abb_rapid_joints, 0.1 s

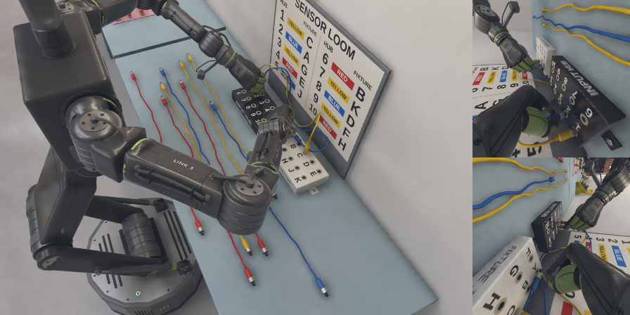R joints 84 53 -107 104 55 -16 -33, 563 -156 71, 74 -2 -67, 0 100 -4, 0, tips 15 40 123, 17 51 125, 7 43 70, -10 40 62, -21 39 56. L joints 80 39 -101 102 36 -27 -11, 564 54 71, 74 3 -68, -1 100 3, 1, tips 18 -35 125, 16 -59 125, 7 -45 63, -10 -43 56, -21 -42 51. Torso joints 438. Base. Camera 95 -758 896, 26 55 -79, 91 -42 0
T_ROB_R: MoveAbsJ [84.4,52.9,-107.0,103.6,55.3,-15.8,-33.5], vmax, fine, tool0;
T_ROB_R: g_MoveTo 0.0;
T_ROB_R: Set_thumb [14.7,40.1,123.4];
T_ROB_R: Set_index [17.1,50.6,125.0];
T_ROB_R: Set_middle [6.5,43.2,70.2];
T_ROB_R: Set_ring [-9.9,40.0,61.9];
T_ROB_R: Set_little [-20.7,39.3,56.3];
T_ROB_L: MoveAbsJ [79.9,38.9,-100.9,102.5,35.8,-27.1,-10.9], vmax, fine, tool0;
T_ROB_L: g_MoveTo 1.4;
T_ROB_L: Set_thumb [18.0,-35.2,124.7];
T_ROB_L: Set_index [15.7,-58.6,125.3];
T_ROB_L: Set_middle [6.9,-44.6,63.0];
T_ROB_L: Set_ring [-9.8,-43.3,55.9];
T_ROB_L: Set_little [-21.5,-41.8,50.9];
Set_torso [438.3];
Set_base [0.0,0.0,0.0];

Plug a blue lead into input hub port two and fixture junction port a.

T_ROB_R: MoveAbsJ [84.5,52.8,-107.0,103.5,55.4,-15.8,-33.6], vmax, fine, tool0;
T_ROB_R: Set_thumb [14.8,41.3,124.2];
T_ROB_R: Set_index [16.9,51.2,125.3];
T_ROB_R: Set_middle [6.5,43.2,74.1];
T_ROB_R: Set_ring [-10.0,40.1,65.7];
T_ROB_R: Set_little [-20.9,39.3,59.8];
T_ROB_L: MoveAbsJ [79.5,38.8,-101.0,102.0,35.7,-26.8,-11.0], vmax, fine, tool0;
T_ROB_L: g_MoveTo 0.0;
T_ROB_L: Set_thumb [19.0,-49.9,119.5];
T_ROB_L: Set_index [17.7,-44.5,120.2];
T_ROB_L: Set_middle [6.8,-44.6,62.9];
T_ROB_L: Set_ring [-10.3,-43.0,56.4];
T_ROB_L: Set_little [-21.1,-41.9,51.0];
Set_base [-0.1,0.1,0.0];
